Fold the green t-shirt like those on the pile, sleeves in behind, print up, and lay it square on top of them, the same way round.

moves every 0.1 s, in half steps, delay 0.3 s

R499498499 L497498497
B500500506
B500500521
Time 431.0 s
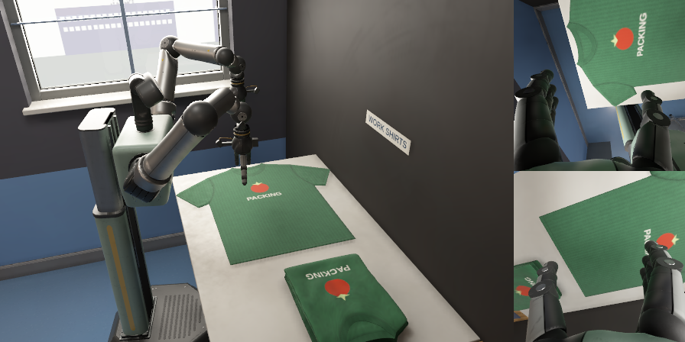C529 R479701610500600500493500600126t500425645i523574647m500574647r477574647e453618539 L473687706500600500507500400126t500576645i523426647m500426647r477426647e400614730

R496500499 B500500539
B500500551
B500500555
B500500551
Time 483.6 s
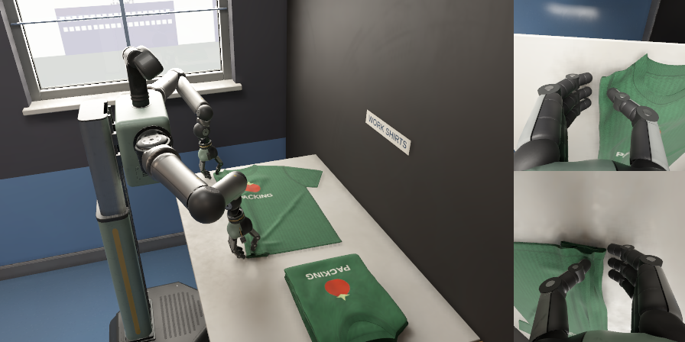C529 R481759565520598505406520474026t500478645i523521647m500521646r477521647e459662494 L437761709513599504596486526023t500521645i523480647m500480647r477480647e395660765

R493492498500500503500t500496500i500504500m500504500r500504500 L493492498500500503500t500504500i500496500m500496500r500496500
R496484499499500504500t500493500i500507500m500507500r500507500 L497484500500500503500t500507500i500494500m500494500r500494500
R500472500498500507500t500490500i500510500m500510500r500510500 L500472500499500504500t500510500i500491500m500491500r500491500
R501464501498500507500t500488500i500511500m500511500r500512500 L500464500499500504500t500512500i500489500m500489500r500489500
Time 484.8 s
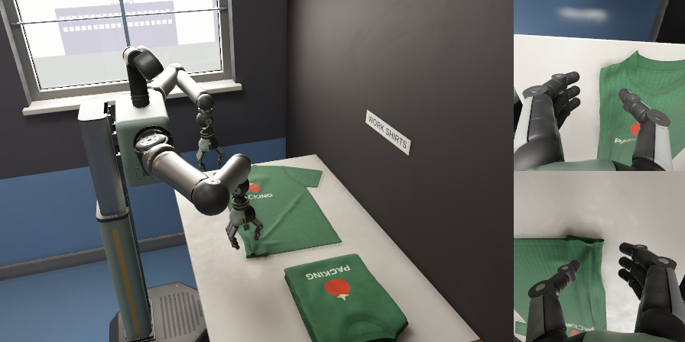C529 R482746566506600501404506473059t500461645i523538647m500538647r477538647e462656496 L438747709504600501596496526059t500539645i523462647m500462647r477462647e395653765

hold
R507498502t500498500i500501500m500501500r500502500 L508498503t500501500i500499500m500499500r500499500
R521498505t500495500i500505500m500505500r500505500e510490507 L521496505e514490497
R541498510t500492500i500508500m500508500r500508500e521486519 L542496512e524488493
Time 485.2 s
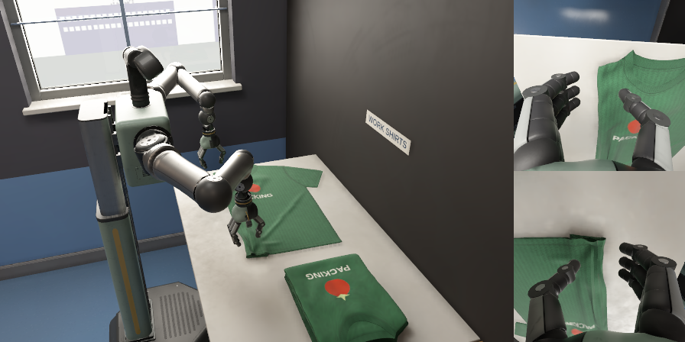C529 R482744566505600501404505473059t500461645i523538647m500538647r477538647e463656497 L438746709503600501596496526059t500539645i523462647m500462647r477462647e396653764

R561498513500500500500e532480530 L565496518500498500500e533488491
R579498518e541474539 L585498521e544490485
R593498521500500500500e546478547 L600496525499500501500e554490481
R599498524500500503500e549486553 L604498527e563482475
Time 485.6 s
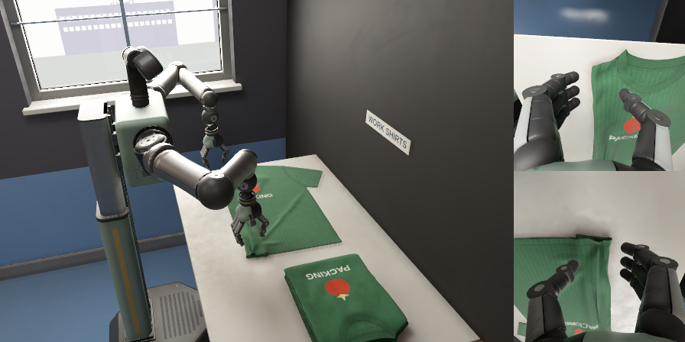C529 R489744567505600501404505473069t500456645i523543647m500543647r477543647e467653501 L445746711503600501596497526061t500540645i523462647m500462647r477462647e401651763

R597502522e549490556 L604500527e565472467
R592504522 L597502525e563480467
R586504519 L592502525
R576506518500500500500 L579506521500498500500
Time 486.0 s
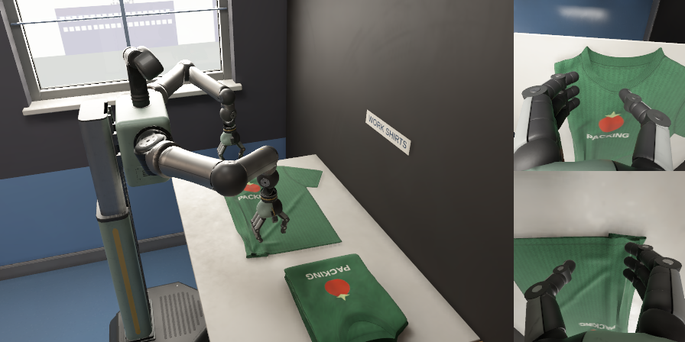C529 R509744573503600501404503473074t500453645i523545647m500546647r477546647e477649512 L467746717502600501596498527061t500540645i523462647m500462647r477462647e413647758

R569508516 L575508519
R563512516 L569512516500500500500
R558514513500500500500 L563512516
R551514512499500501500 L552514513500500500500
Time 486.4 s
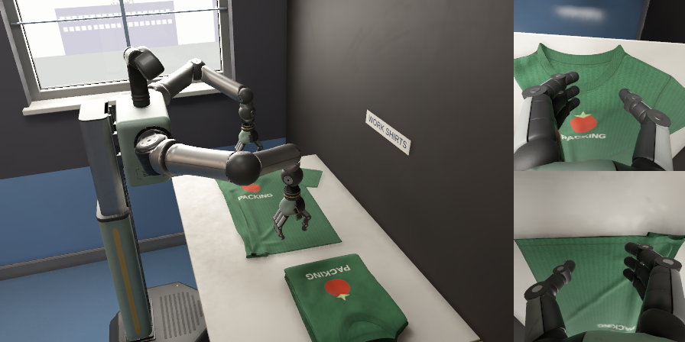C529 R528746577502600501404502473074t500453645i523545647m500546647r477546647e485649523 L486747723501600501596499527061t500540645i523462647m500462647r477462647e425647751

R544516510 L545516512
R534518509 L537520509
R527520507500500500500 L530520507499500499500
R520516506 L520518506
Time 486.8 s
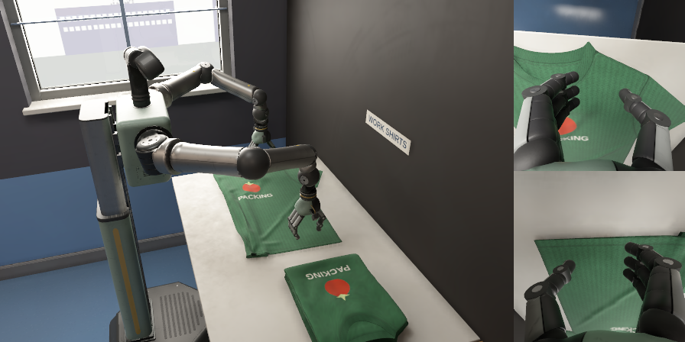C529 R540749581500600501404501473074t500453645i523545647m500546647r477546647e490651533 L500750726500600501596499527061t500540645i523462647m500462647r477462647e435649745

R511512503 L513514504500500500500
R506508500 L507508502
R503504500 L503504500
hold
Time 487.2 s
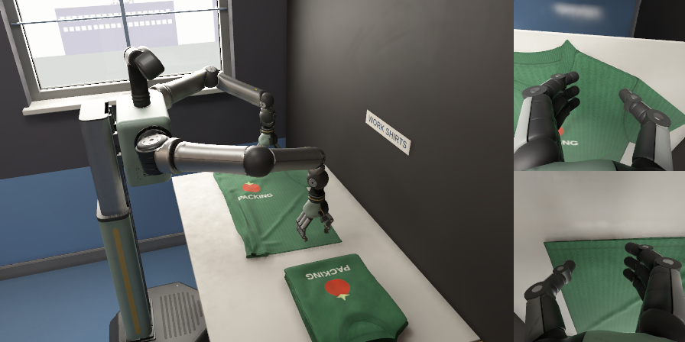C529 R546753582500600501404500473074t500453645i523545647m500546647r477546647e492654539 L506755728501600500596499527061t500540645i523462647m500462647r477462647e439652741

hold
hold
R497502500 L497502500
R496506501 L497506500
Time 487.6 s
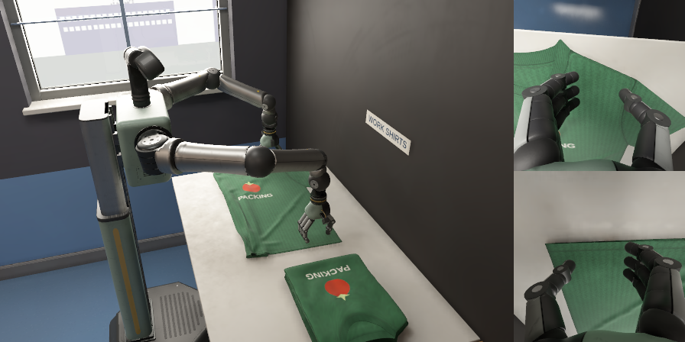C529 R547754582500600501404500473074t500453645i523545647m500546647r477546647e493654539 L507756729500600500596500527061t500540645i523462647m500462647r477462647e440653740

R497512503499500501500 L497512500
R497516503 L499514499
R496516504 L499516499499500501500
R497516503 L497516500
R497512503 L497514500
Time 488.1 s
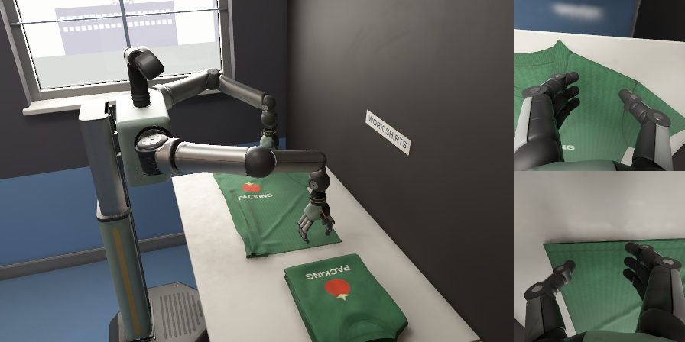C529 R547757583500600500404500473074t500453645i523545647m500546647r477546647e493656541 L507758729500600500596500527061t500540645i523462647m500462647r477462647e440654740

R496508501 L497508500
L499504499
R497500500
L497498500
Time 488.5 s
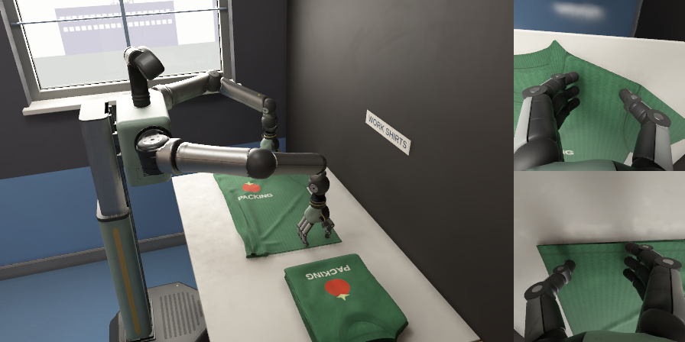C529 R547760584500600500404500473074t500453645i523545647m500546647r477546647e493658542 L507762729500600500596500527061t500540645i523462647m500462647r477462647e441656739

hold
hold
hold
hold
R497500500 L499500499
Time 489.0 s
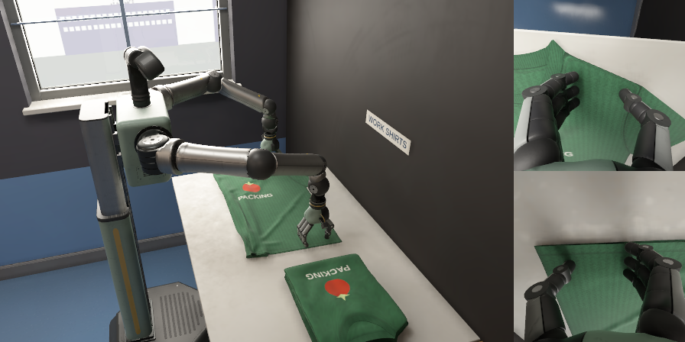C529 R547761584500600500404500473074t500453645i523545647m500546647r477546647e493658542 L507762729500600500596500527061t500540645i523462647m500462647r477462647e441656739

R497502500 L499504499
R499506499 L497506500
R499506499 L497506500
R497506500t500499500 L497506500
L497506500
L497508500
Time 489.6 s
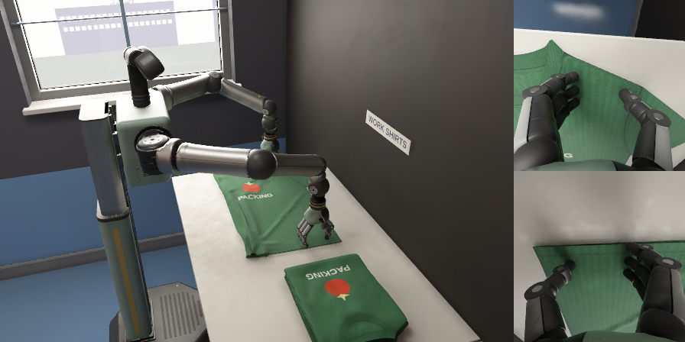C529 R547761584499600500404499473075t500453645i523546647m500546647r477546647e494658542 L507763729500600500596500527061t500540645i523462647m500462647r477462647e441657739

L497506500
Lt500500499
R497506500t500499499i500501500 Lr500499500
Rt500498499
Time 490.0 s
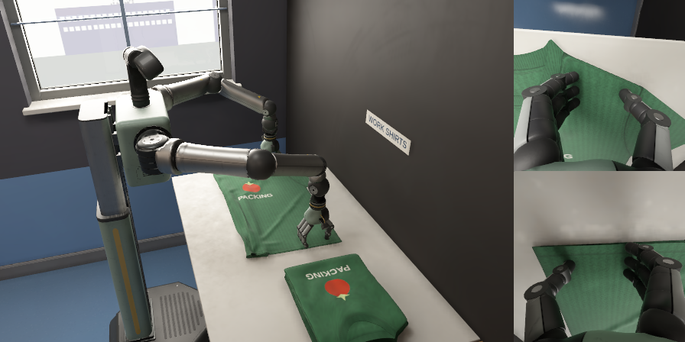C529 R547761584499600500404499473075t500453645i523546647m500546647r477546647e494659542 L507764729499600500596501527061t500540645i523462647m500462647r477462647e442657739

Rr500501500
hold
Rt500499500 Lr500499500
Li500499500
hold
Rt500500501i500499500r500499500 Li500501500m500501500r500501500
Rt500502501m500499500 Lt500498500
R496506499t500508500i500496500m500496500r500496500 L496504499t500494500i500503500m500503500r500503500
R493506498t500517499i500492500m500492500r500492500 L494504500t500488499i500506500m500506500r500506500
R493506498t500525496i500487499m500487499r500487499 L494506500t500482497i500509499m500509499r500509499
R493506498t500526495i500485499m500485499r500485499 L496506499t500482497i500511499m500510499r500510499
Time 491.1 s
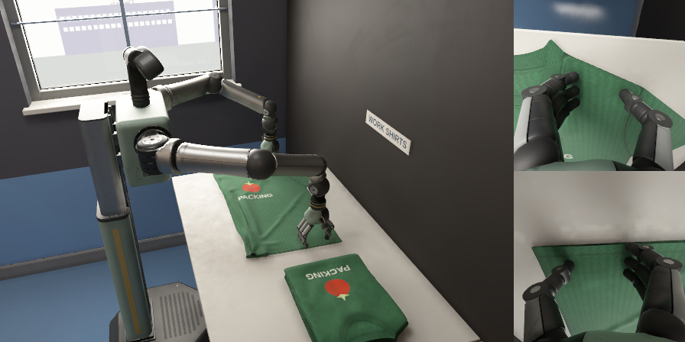C529 R546762584499600500404499473075t500452645i523545646m500545646r477545646e494659542 L507764729499600500596501527060t500540644i523462646m500462646r477462646e442658739

R493506498t500518496i500487499m500487499r500486499 L496504499t500488498m500509499r500508499
R494504497t500507499i500493500m500493500r500492500 Lt500496500i500504500m500504500r500504500
R494504497t500496502i500498501m500498501r500497501 L496504501t500503502i500501501m500501501
Rt500486504i500505501m500505501r500505501 L494504500t500511502i500496501m500496501r500496501
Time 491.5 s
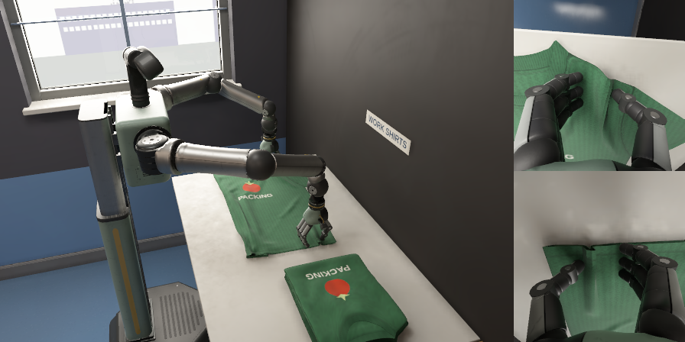C529 R545762583499600500404499473040t500475642i523533645m500533646r477534645e493659541 L506764728499600500596501527035t500524642i523471645m500471645r477470645e441658739

R494504497t500490503i500501501m500500501r500500501 Lt500508502i500499501m500499501r500499501
R492504497t500490502i500504501m500504501r500504501 L494504500t500510501i500496501m500496501r500497501
Rm500502501r500502501 L493504498t500506501m500497501r500498501
R493506498t500494501i500504501m500504501r500504501 L493506498t500505502i500497502m500497502
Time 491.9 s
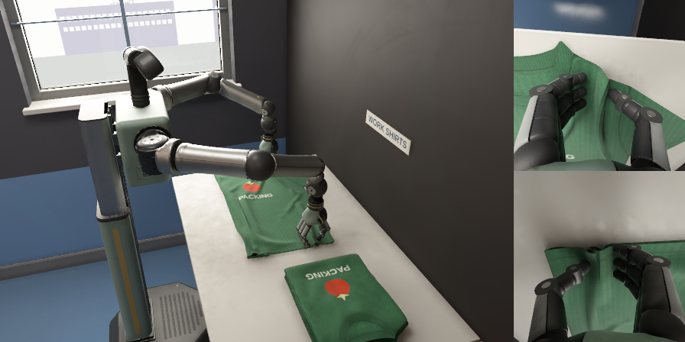C529 R545762583499600500404499473039t500473643i523530646m500530646r477530646e493658540 L506764728499600500596501527035t500526644i523473646m500473646r477472646e441657740

R492506497t500497501i500502501m500501501r500502501 L493506498t500503501r500498501
R492506497t500501500i500500501m500500501r500500501 Lt500500501i500499501m500499501r500499501
R492506497t500507499i500497500m500497500r500497500 L493506498t500491498i500503499m500503499r500504499
R492506497t500516497i500493499m500493499r500493499 L493506498t500483495i500507498m500507498r500508498
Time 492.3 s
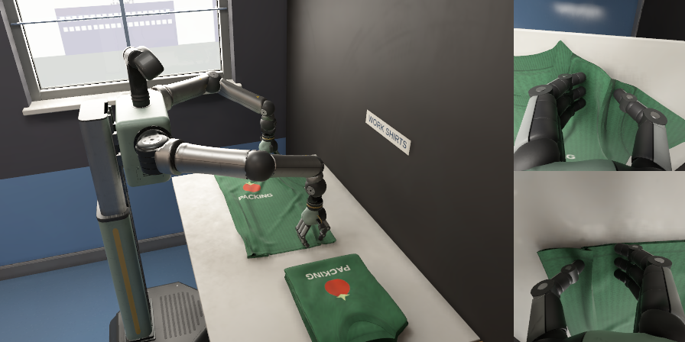C529 R544761583500600500404500473046t500467644i523531646m500531646r477530646e493658539 L505764728500600500596500527043t500532645i523472646m500472646r477472646e440657740

R492506497t500523494i500489498m500489498r500489498 L493506498t500477492i500511497m500511497r500512497
Rt500523493i500488498m500488498r500488498 L494504500t500480493i500511498m500511498r500511498
R494504497t500516495i500490498m500490498r500490498 L494504500t500488497r500508499
R494504497t500508498i500493499m500492499r500493499 Lt500496500i500505500m500505500r500505500
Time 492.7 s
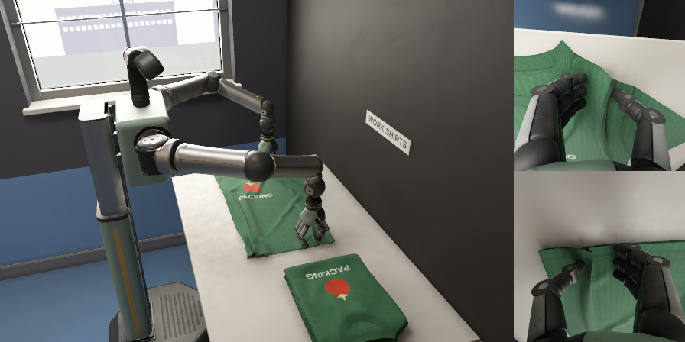C529 R542762583499600500404499473034t500474643i523527646m500527646r477526646e492658538 L504764728499600500596501527030t500523643i523476645m500476645r477476645e440657741

R494504497t500500502i500497500m500496500r500497500 L496504499t500502503i500502501m500502501r500502501
R493504498t500496503i500499501m500499501r500499501 L496504499t500504503i500499501m500500501r500500501
R493504498t500491504i500503502m500503502r500503502 L494504500t500508504i500496502m500496502r500496502
Rt500488505i500507503m500507503r500507503 Lt500512504i500493502m500493502r500493502
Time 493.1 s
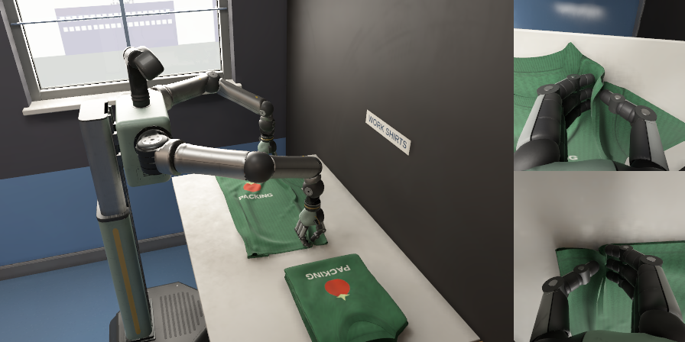C529 R542762582499600500404499473006t500492639i523516644m500516644r477516644e492658538 L503764728500600500596501527007t500509639i523485644m500485644r477485644e439657741

Rt500488504r500508503 Lt500512504i500492503m500492503r500492503
Rt500489503i500508502m500508502r500508502 L496506499t500511504i500492503m500492503r500492503
Rt500490502i500507502m500508502r500507502 Lt500510503i500493502m500493502r500493502
Rt500492502i500507502r500507502 Lt500508502i500494502m500494502
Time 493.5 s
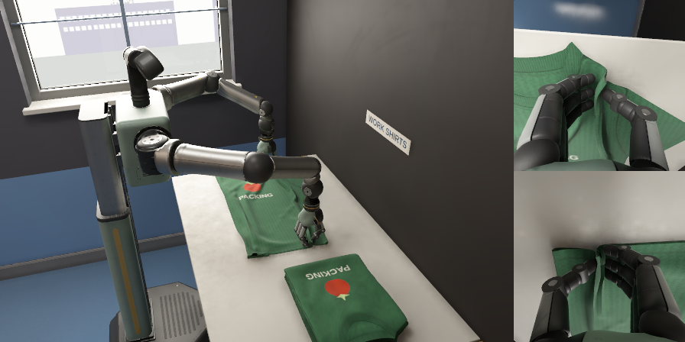C529 R541762582500600500404500473015t500483643i523517645m500516645r477516645e492658537 L503764728500600500596500527016t500516643i523483645m500483645r477483645e439657742

Rt500493502m500506502 Lt500507501i500495501m500495501r500495501
Rm500505501 Lt500506501
Li500496501m500496501
Rt500497501 Lt500502501i500498501m500498501r500498501
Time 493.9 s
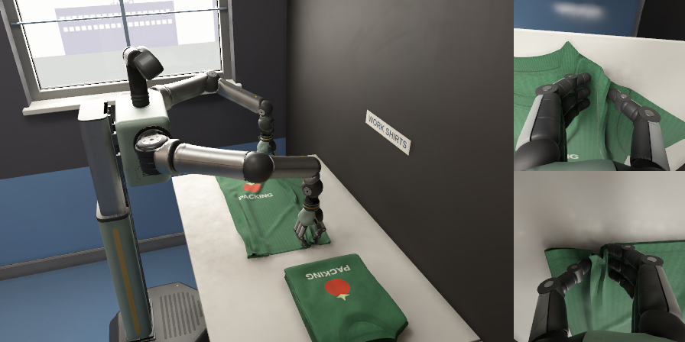C529 R541761582500600500404500473028t500475645i523522646m500522647r477522646e492658537 L503764728500600500596500527028t500523645i523478646m500478646r477478646e439657742

Rt500498501 Lt500496499i500502500m500502500r500502500
Rm500502501 Lt500492498i500504499m500504499r500504499
Rt500499500m500501500 Lt500489497i500506499m500506499r500505499
Rr500502501 L497510500
Rt500499500i500502500m500500501 Lt500496499i500502500m500502500
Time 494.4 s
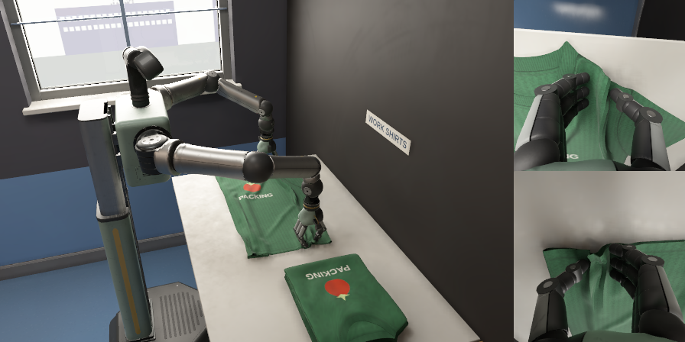C529 R541761582500600500404500473032t500474645i523523647m500524647r477523647e492658537 L503764728500600500596500527029t500525645i523478646m500478646r477477647e439657742

Rt500501500i500501500m500501500r500501500
Rt500505499i500498500m500498500r500498500 Lt500502502
Rt500511497i500494499m500495499r500495499 Lm500500501r500500501
R494508497t500517494i500491498m500491498r500491498 L497506500t500503502i500499501m500499501r500499501
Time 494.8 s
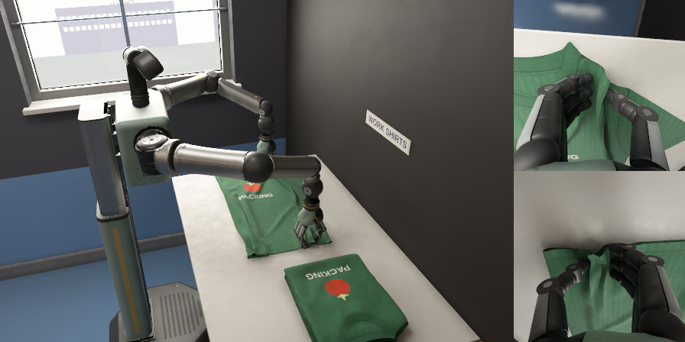C529 R541761582500600500404500473032t500474645i523523647m500524647r477523647e492658537 L503764727500600500596501527016t500516642i523483645m500482645r477482645e439657741

R494506497t500522490i500487496m500487496r500488496 L496506499r500500501
Rt500518492i500489497m500489497r500489497 L496506499t500499500m500500501
R496504499t500513495i500491498m500491498r500491498 L494504500t500493498i500503500m500503500r500503500
R494502497t500507498 L493504498t500486495i500507498m500507498r500507498
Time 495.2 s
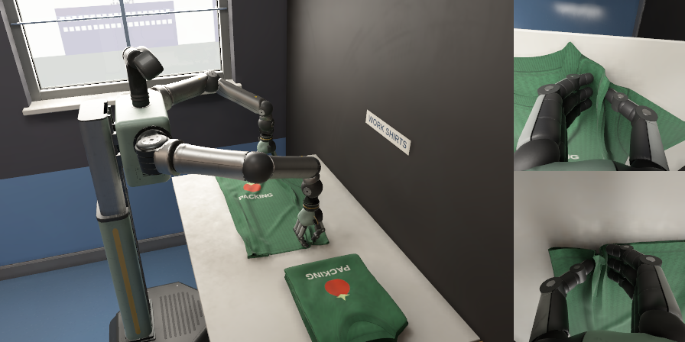C529 R540762582499600500404499473010t500488641i523515645m500516645r477515645e492658537 L503764727500600500596500527016t500517643i523483645m500483646r477482646e439657742

R493502498t500508498i500495499m500493498r500495499 L493504498t500481492i500510497m500510497r500510497
R493504498m500492498 L493504498t500483492i500510497m500510497r500510497
R494504497t500510496i500495499m500491498r500495499 Lt500487494i500508498m500509498r500508498
R493506496i500495499m500490498 L494504500t500489495
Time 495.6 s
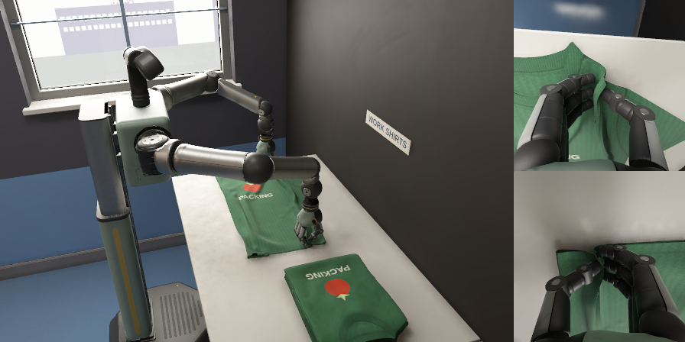C529 R540762582500600500404500473001t500494639i523508643m500513644r477508643e492658536 L502764727500600500596500527002t500507640i523488644m500487645r477488644e438657742

R493506496t500511495i500495499m500489497r500495499 L493504498t500488495i500504499m500511497r500505499
R493506496i500495499r500495499 L493506498t500488494i500504499
Rt500512494m500488496 L494506500m500512496r500504499
R494506497r500495498 Lt500488494i500504499m500513496r500504499
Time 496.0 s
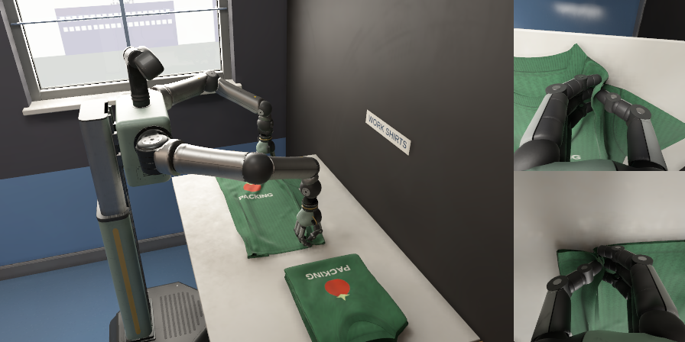C529 R539762582500600500404500473001t500495640i523506643m500513645r477506643e491658535 L501764727500600500596500527000t500504640i523494643m500486645r477494643e438657743

Ri500496498
Rt500513494r500495498 Lt500487494
Lr500504498
Lt500487493i500504499m500514496
Ri500496499m500487496 L494506500t500487493
Rr500495498
Rm500486496 Li500504498r500504498
Rt500513493
R494506497i500496498r500495498 L496504501
R494502497t500514493m500486495 L494502500
R492498497r500495498 L493496501t500486493
R490490496i500496498 L492488500
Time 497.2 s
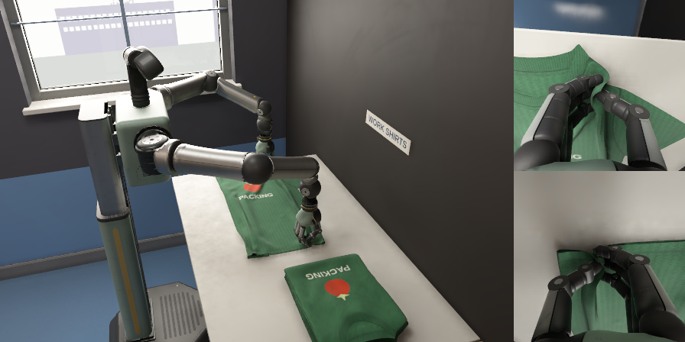C529 R539762582500600500404500473001t500495641i523504643m500514646r477504644e491658535 L501764727500600500596500527000t500504641i523496643m500486646r477495643e437657743

R487480496i500497499m500485495r500495498 L487478498m500515495r500505499
R486472494 L484472498i500504499m500516495
R483470494t500514492m500484494 L480470497m500517494
R480472494i500499500m500483494r500495498 L479470495t500486492r500505498
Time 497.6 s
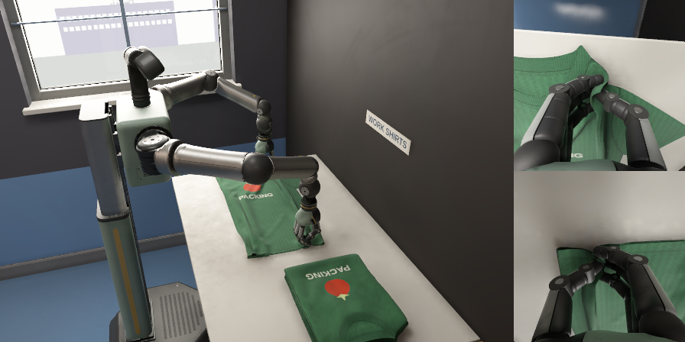C529 R538760581500600500404499473001t500496641i523500642m500515647r477503643e490657533 L500762727500600500596501527000t500503641i523497643m500485647r477496643e436656744

R476472493 L476470495i500504499m500518494
R475470491 L473470495r500505498
R472468491t500514492i500499500 L470470493
R469470491 L469470494501500499500t500485492
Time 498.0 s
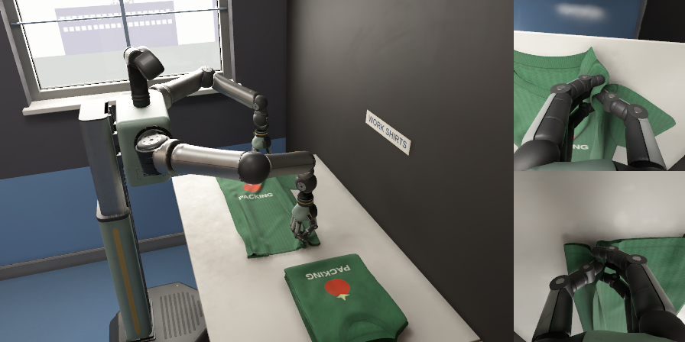C529 R534754580500600500404500473001t500496641i523499641m500515647r477503643e488654529 L496755726500600500596500527000t500503641i523499643m500485647r477497644e432652747

R473476493 L473476495t500485491
R480484494e494482494 L480484497m500518493r500505498
R489490497 L487490498
hold
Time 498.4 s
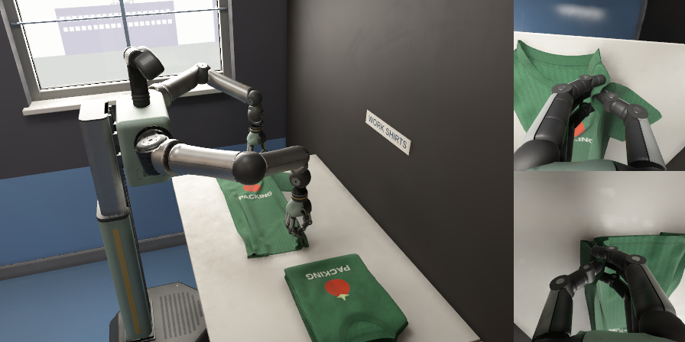C529 R528748578500600500404500473001t500496641i523498641m500515647r477502643e485651524 L490749724501600500596499527000t500503641i523500643m500485648r477497644e427649751

hold
Lm500519493
hold
Li500503498
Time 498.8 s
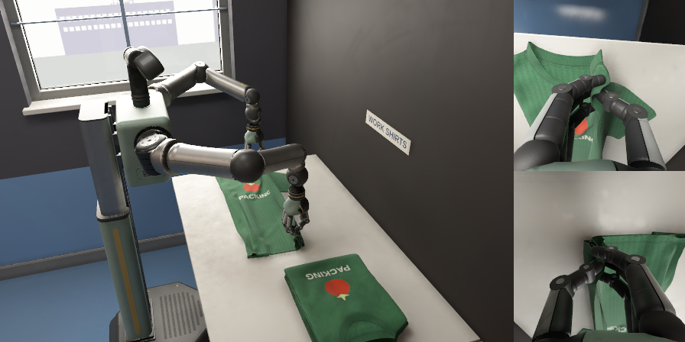C529 R527747578500600500404500473001t500496641i523498641m500515647r477503643e485649523 L489748724500600500596500527000t500503641i523500643m500485648r477497644e425649751

hold
Lt500484491
hold
Li500502499
L497498500
R496494499 L494494497
R492490497 L490488496i500503499r500506497
R487484496 L484482496
R482480496 L479476495e493484501
R475474494e490480490 L472468494e487470501
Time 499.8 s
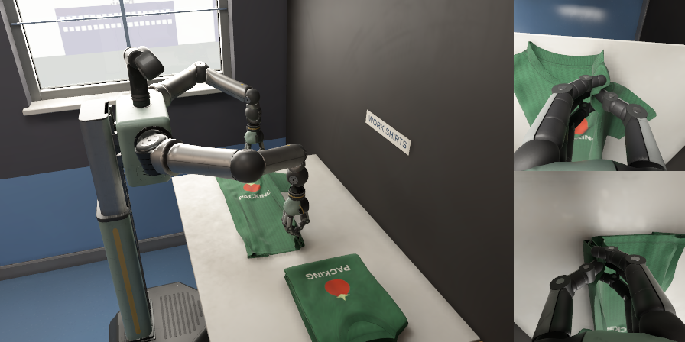C529 R527746577500600500404500473001t500496641i523498641m500515647r477503643e484649523 L488748724500600500596500527000t500502642i523501642m500485648r477497644e425648752

R470472493e486472489 L465464492e482464504
R470470493e486476486 L462464492500500503500
R470468493 L463462491
R470468493 L465462492500500500500e477476505
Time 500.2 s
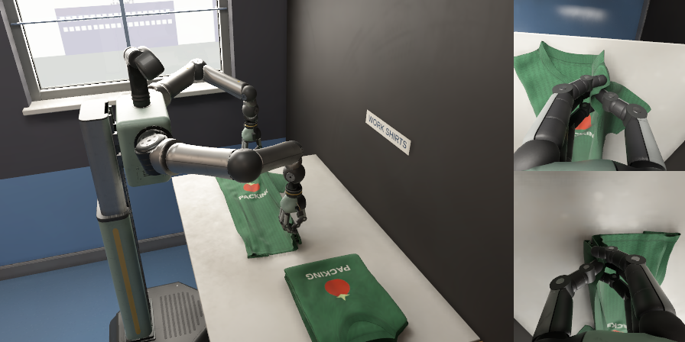C529 R523742576500600500404500473001t500496641i523498641m500515647r477503643e482645519 L484742722500600500596500527000t500502642i523501642m500485648r477497644e421643753

R470468493e483480486 L463464491e476468504
R470468493e485472490 L462462490
R469468491e483478486 L462460490
R469470491e483488483 L463462491
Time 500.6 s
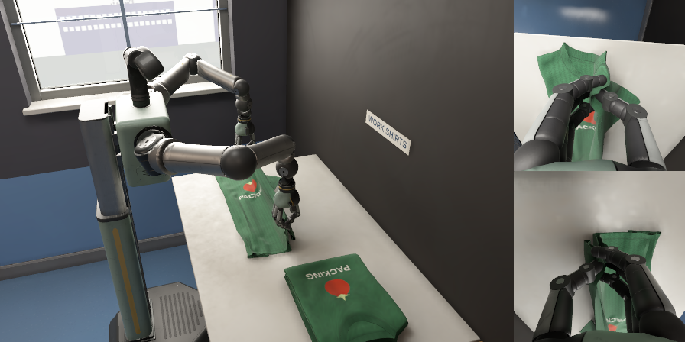C529 R516735574500600500404500473001t500496641i523498641m500515647r477503643e478641515 L476734720500600500596500527000t500502642i523501642m500485648r477497644e415637755

R469470491500500500500e482488484 L465464490e476476501
R469470491e480480486 L463464491e476468498
R469468491e480476488 L462464490
R469468491e482482487 L462464490
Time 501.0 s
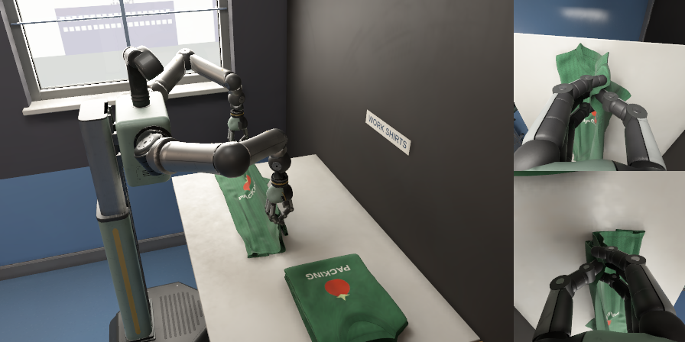C529 R510729572500600500404500473001t500496641i523498641m500515647r477503643e474637511 L468726718500600500596500527000t500502642i523501642m500485648r477497644e408633756

R469470491 L461464491e473476498
R469470491 L462462490e472468494
R469470491e479484487 L462464490501500501500
R469470488e476476490 L462464490
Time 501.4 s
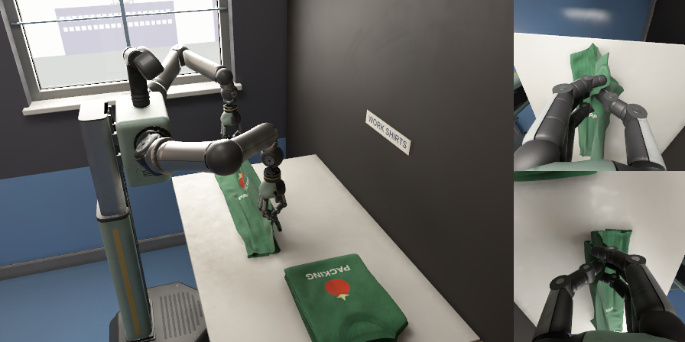C529 R504722570500600500404500473001t500496641i523498641m500515647r477503643e469634508 L461719716500600500596500527000t500502642i523501642m500485648r477497644e401628757

R472472491 L466466491e473480498
R475476494 L470472493e475474494
R482482496 L477478494e482482496
R487488496 L484486496e490492498
